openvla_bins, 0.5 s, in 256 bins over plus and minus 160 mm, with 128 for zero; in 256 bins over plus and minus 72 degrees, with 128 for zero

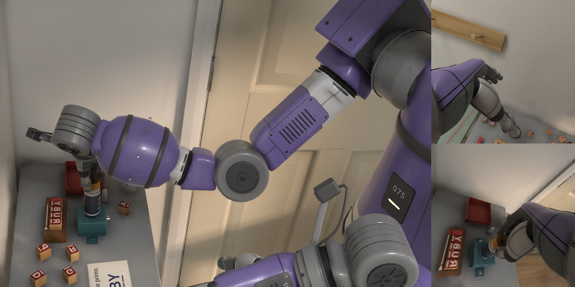R -250 76 1152, -14 81 57, 26 -53 81, 21, tips 18 28 124, 23 65 125, 6 64 124, -10 40 61. L -28 170 679, -65 17 74, 68 -29 67, 96, tips 15 12 123, 21 -106 124, 4 -106 125, -13 -107 122. Base. Camera 884, 14 -81 -57

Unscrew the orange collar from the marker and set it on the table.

128 128 127 143 48 72 17 128 128 128 128 128 128 128 128 128 128 129 125 128 128 128 128 128 128 255 128 128 128 128 128 128 128 128 128 128 128 128 128 128 128
